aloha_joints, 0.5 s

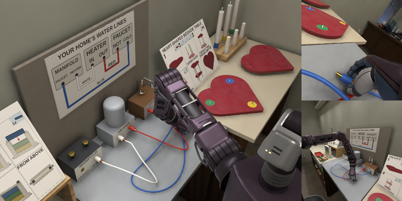R joints -20 107 -79 86 133 -40 168, -50 -587 14, -12 -21 -97, -87 49 0, 21, tips 13 23 105, 20 56 105, 5 57 105, -8 34 56, -18 33 50. Torso joints 589. Base. Camera 493 279 1056, -31 -70 -65, -92 40 0
[-0.356, 1.862, -1.380, 1.497, 2.327, -0.707, 2.928, 0.26, 0.013, 0.023, 0.105, 0.020, 0.056, 0.105, 0.005, 0.057, 0.105, -0.008, 0.034, 0.056, -0.018, 0.033, 0.050, 0.589, 0.000, 0.000, 0.000]

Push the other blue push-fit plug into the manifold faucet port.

[-0.355, 1.858, -1.378, 1.494, 2.327, -0.706, 2.928, 0.14, 0.013, 0.031, 0.104, 0.020, 0.052, 0.105, 0.005, 0.051, 0.105, -0.008, 0.034, 0.056, -0.018, 0.033, 0.051, 0.589, 0.000, 0.000, 0.000]
